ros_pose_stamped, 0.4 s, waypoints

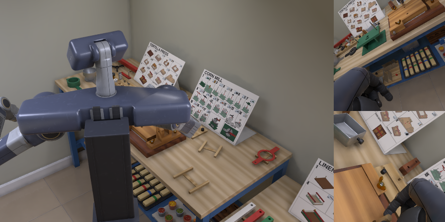R 632 -235 110, 0 -1 -100, 86 -51 0, 0, tips 15 36 124, 16 57 125, 7 45 63, -10 42 56, -22 42 51. L 388 367 208, 0 0 -100, -71 71 0, 16, tips 15 -25 124, 15 -69 125, 6 -43 74, -10 -41 66, -22 -39 59. Base. Camera -960 -53 1172, 83 -13 -54, -14 -99 1
right_pose: {position: {x: 0.6319, y: -0.2346, z: 0.1104}, orientation: {x: 0.868, y: 0.497, z: -0.003, w: 0.003}}
right_gripper: {position: 0.0004}
right_thumb: {thumb_x: 0.0152, thumb_y: 0.0356, thumb_z: 0.1239}
right_index: {index_x: 0.0159, index_y: 0.0568, index_z: 0.1254}
right_middle: {middle_x: 0.0069, middle_y: 0.0451, middle_z: 0.0630}
right_ring: {ring_x: -0.0099, ring_y: 0.0420, ring_z: 0.0561}
right_little: {little_x: -0.0218, little_y: 0.0420, little_z: 0.0509}
left_pose: {position: {x: 0.3876, y: 0.3672, z: 0.2077}, orientation: {x: -0.382, y: 0.924, z: -0.002, w: 0.001}}
left_gripper: {position: 0.0155}
left_thumb: {thumb_x: 0.0147, thumb_y: -0.0254, thumb_z: 0.1243}
left_index: {index_x: 0.0151, index_y: -0.0686, index_z: 0.1252}
left_middle: {middle_x: 0.0064, middle_y: -0.0432, middle_z: 0.0744}
left_ring: {ring_x: -0.0100, ring_y: -0.0405, ring_z: 0.0658}
left_little: {little_x: -0.0215, little_y: -0.0388, little_z: 0.0594}
base: {forward: 0.0000, left: 0.0000, turn_left: 0.000}

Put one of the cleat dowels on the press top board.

right_pose: {position: {x: 0.6311, y: -0.2344, z: 0.1050}, orientation: {x: 0.869, y: 0.494, z: 0.010, w: 0.019}}
right_thumb: {thumb_x: 0.0170, thumb_y: 0.0513, thumb_z: 0.1182}
right_index: {index_x: 0.0189, index_y: 0.0414, index_z: 0.1185}
right_middle: {middle_x: 0.0068, middle_y: 0.0445, middle_z: 0.0635}
right_ring: {ring_x: -0.0104, ring_y: 0.0415, ring_z: 0.0567}
right_little: {little_x: -0.0215, little_y: 0.0421, little_z: 0.0507}
left_pose: {position: {x: 0.3875, y: 0.3673, z: 0.2077}, orientation: {x: -0.382, y: 0.924, z: -0.002, w: 0.001}}
left_gripper: {position: 0.0157}
left_thumb: {thumb_x: 0.0149, thumb_y: -0.0257, thumb_z: 0.1244}
left_index: {index_x: 0.0145, index_y: -0.0690, index_z: 0.1252}
left_middle: {middle_x: 0.0063, middle_y: -0.0433, middle_z: 0.0746}
left_ring: {ring_x: -0.0101, ring_y: -0.0407, ring_z: 0.0661}
left_little: {little_x: -0.0213, little_y: -0.0388, little_z: 0.0594}
